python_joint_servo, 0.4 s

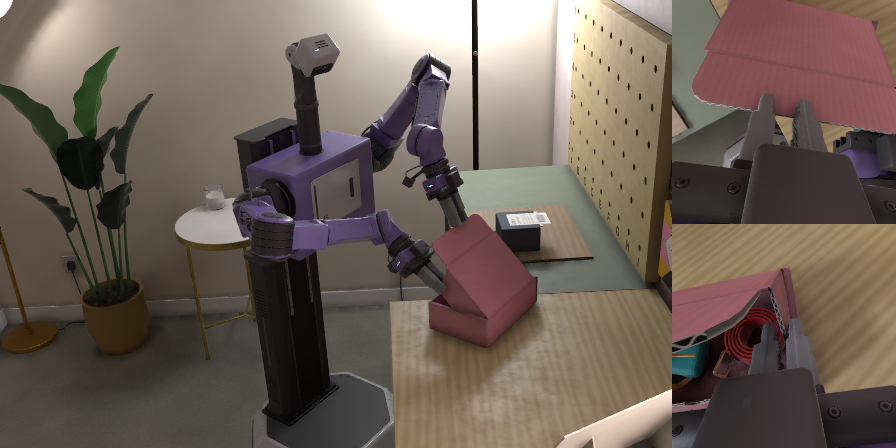R joints 107 40 67 129 -118 -93 132, 526 -95 124, 84 0 -55, -1 -100 -1, 10. L joints 148 19 56 108 -44 -73 93, 490 38 239, 44 0 -90, 0 -100 0, 20. Torso joints 662. Base. Camera 1441 -1452 1063, -61 67 -42, 76 64 -8
right.servo_j([1.873, 0.697, 1.163, 2.257, -2.065, -1.618, 2.297])
right.gripper.move(0.010)
left.servo_j([2.587, 0.332, 0.971, 1.881, -0.773, -1.271, 1.630])
left.gripper.move(0.020)
torso.move(0.662)
base.move(0.000, 0.000, 0.000)

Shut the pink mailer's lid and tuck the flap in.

right.servo_j([1.898, 0.716, 1.169, 2.308, -2.030, -1.653, 2.318])
right.gripper.move(0.016)
left.servo_j([2.583, 0.331, 0.970, 1.880, -0.779, -1.267, 1.630])
